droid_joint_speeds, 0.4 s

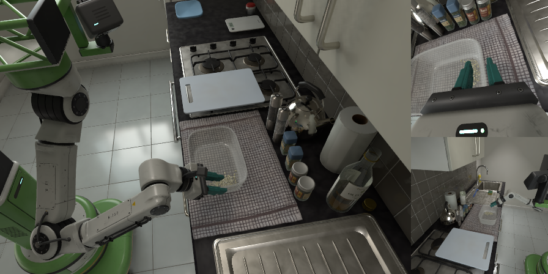R joints 113 49 -87 127 -122 63 9, 732 -191 91, 79 9 -61, 1 -99 -14, 33. Torso joints 456. Camera 670 -588 796, 5 65 -76, 99 -15 -6

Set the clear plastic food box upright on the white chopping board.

[0.02, -0.04, -0.08, -0.05, -0.05, -0.06, -0.05, 0.65, 0.000]
